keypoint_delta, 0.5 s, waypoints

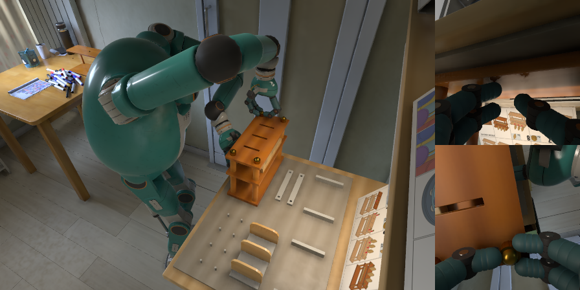R 126 564 788, 0 100 1, -78 0 62, 9, tips 0 -14 128, 12 12 131, -12 13 130. L 66 710 681, 45 61 -66, 83 0 56, 12, tips 0 15 145, 12 -14 146, -12 -14 147. Base. Camera 753, -3 66 75, 100 5 0

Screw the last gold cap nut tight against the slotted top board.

R503500501503500499496500505t500497500i500503500m500502500 L500503500503501502495501497t500500500i500491503m500500500 B500500500
